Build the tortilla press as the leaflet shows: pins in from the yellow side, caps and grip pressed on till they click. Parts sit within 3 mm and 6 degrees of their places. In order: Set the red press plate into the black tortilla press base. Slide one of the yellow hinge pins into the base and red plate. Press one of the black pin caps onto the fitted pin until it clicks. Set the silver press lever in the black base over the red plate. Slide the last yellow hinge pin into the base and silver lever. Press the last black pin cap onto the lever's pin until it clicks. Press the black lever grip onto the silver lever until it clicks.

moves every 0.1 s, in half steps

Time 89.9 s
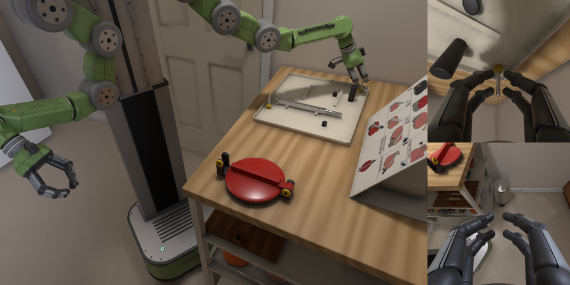C540 R386646380565571473456506410013t518485647i518515647m482515646r482485646e394616454 L639660522547588495511500599015t519515647i518485646m482484646r482515647e534599508

L491534501500506500500
L491528501
L494522500
L496514500
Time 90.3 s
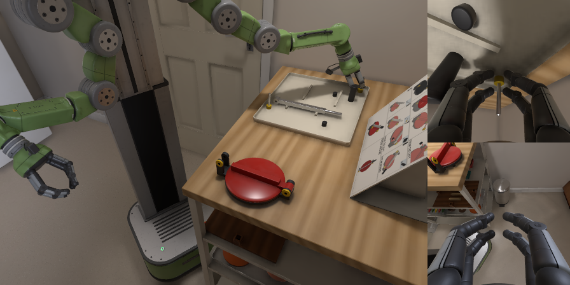C540 R386646380565571473456506410013t518485647i518515647m482515646r482485646e394616454 L638667522547588494512500599015t519515647i518485646m482484646r482515647e534600508

hold
hold
Lt500497500i500502500m500502500r500497500
Lt500495500i500504500m500504500r500495500
Lt500495500i500504500r500495500
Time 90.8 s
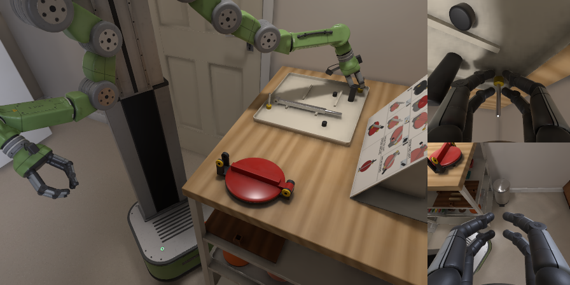C540 R386646380565571473456506410013t518485647i518515647m482515646r482485646e394616454 L638667522547588494512500599009t519512647i518487646m482487646r482512647e534600508

Lt500495500i500504500m500504500r500495500
Lt500495500i500504500m500504500r500495500
Lt500495500i500504500m500504500r500497500
Lt500496500i500505500m500499500r500500499
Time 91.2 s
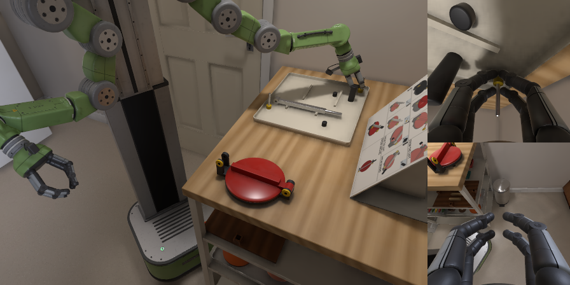C540 R386646380565571473456506410013t518485647i518515647m482515646r482485646e394616454 L638667522547588494512500599000t519506647i518491647m482489647r482510648e534600508

Li500505500r500500499
Lt500498499i500502499m500504499r500495498
Lt500496498i500504498m500507498r500492498
Lm500507498r500492498
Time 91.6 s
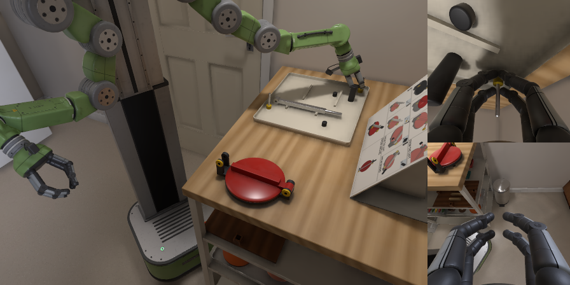C540 R386646380565571473456506410013t518485647i518515647m482515646r482485646e394616454 L638667522547588494512500599000t519505647i518492647m482489647r482509647e534600508

Li500504498
hold
L497496501
L497486501
L500470500
L503452499
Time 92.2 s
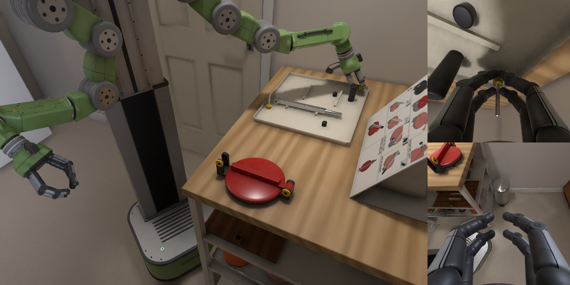C540 R386646380565571473456506410013t518485647i518515647m482515646r482485646e394616454 L638664522547588494512500599000t519505647i518492646m482489647r482509647e534600508

L503444499
L502450501
L500462500
L500478500
